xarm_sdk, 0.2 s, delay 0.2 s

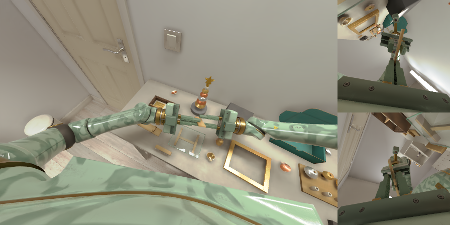R 365 -80 152, -1 100 1, -71 0 -71, 20. L 338 -56 178, 0 -100 0, 71 0 71, 3. Base. Camera 121 12 552, 54 10 -84, 18 -98 0
right.set_servo_cartesian([364.5, -79.7, 152.1, -89.5, 45.0, 0.8])
right.set_gripper_position(154)
left.set_servo_cartesian([338.4, -56.1, 178.5, 89.8, 45.0, 0.0])
left.set_gripper_position(22)
base.move(0.0, 0.0, 0.0)

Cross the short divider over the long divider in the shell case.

right.set_servo_cartesian([364.5, -119.0, 150.6, -91.2, 45.7, -2.4])
right.set_gripper_position(177)
left.set_servo_cartesian([338.4, -56.1, 178.4, 89.9, 45.0, 0.1])
left.set_gripper_position(3)
